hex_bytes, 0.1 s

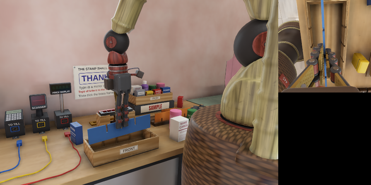R -63 262 673, 3 100 4, -51 -1 86, 3. Camera 1179, 0 22 98, 100 -1 0

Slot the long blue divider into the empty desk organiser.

7E97F68128027FD80EFFF
